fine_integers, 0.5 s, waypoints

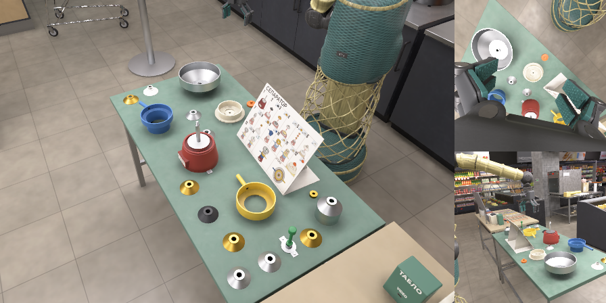R 618 -397 444, 0 0 -100, 0 100 0, 112. Base. Camera 1933 536 1192, -56 -42 -71, -60 80 0
61823,-39680,44353,1,31411,44,11191,0,0,0

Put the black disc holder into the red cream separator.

61860,-39579,44423,4,31414,14,11194,-10,-2,2277
